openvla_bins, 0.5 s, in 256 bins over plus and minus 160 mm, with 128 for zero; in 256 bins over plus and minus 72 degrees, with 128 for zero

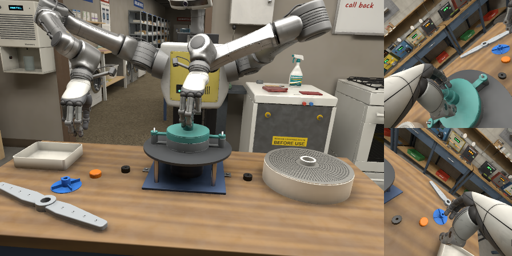R -334 2 866, -4 95 31, -6 31 -95, 43, tips 14 21 134, 26 81 136, 7 80 135, -11 44 72. L -10 -24 867, -3 95 31, 18 -30 94, 43, tips 14 -21 134, 26 -80 135, 7 -79 135, -11 -43 72. Base. Camera 1245, 4 -95 -31

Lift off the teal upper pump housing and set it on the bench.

128 128 128 128 128 128 106 128 128 128 128 128 128 128 128 128 128 128 128 128 130 129 128 128 128 72 129 124 128 128 133 128 128 134 128 128 128 128 128 128 128
